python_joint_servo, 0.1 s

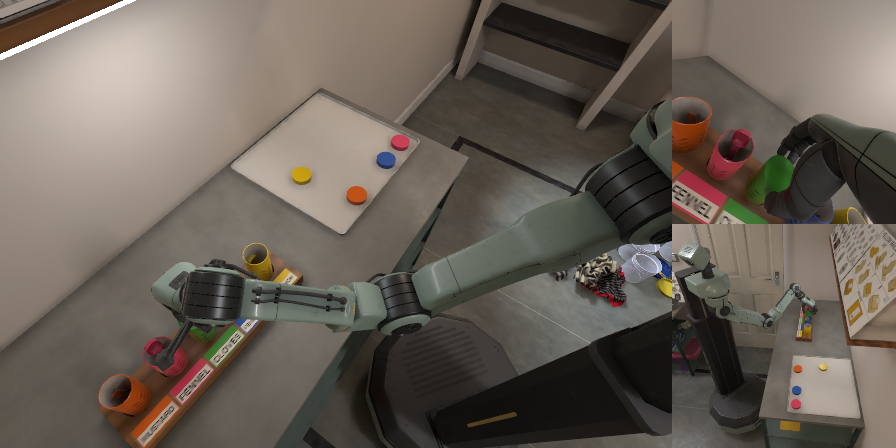R joints -84 45 82 -27 -100 38, 234 693 133, -1 0 -100, 82 57 -1, 56, tips 20 17 149, 32 92 150, 8 92 150, -14 52 68. Torso joints 534. Base. Camera -76 526 822, 52 -20 -83, -31 -95 4
arm.servo_j([-1.460, 0.787, 1.431, -0.465, -1.741, 0.661])
arm.gripper.move(0.056)
arm.move_thumb(0.020, 0.017, 0.149)
arm.move_index(0.032, 0.092, 0.150)
arm.move_middle(0.008, 0.092, 0.150)
arm.move_ring(-0.014, 0.052, 0.068)
torso.move(0.534)
base.move(0.000, 0.000, 0.000)

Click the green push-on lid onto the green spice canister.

arm.servo_j([-1.459, 0.787, 1.432, -0.464, -1.742, 0.661])
arm.gripper.move(0.058)
arm.move_thumb(0.020, 0.016, 0.149)
arm.move_index(0.032, 0.095, 0.150)
arm.move_middle(0.008, 0.095, 0.150)
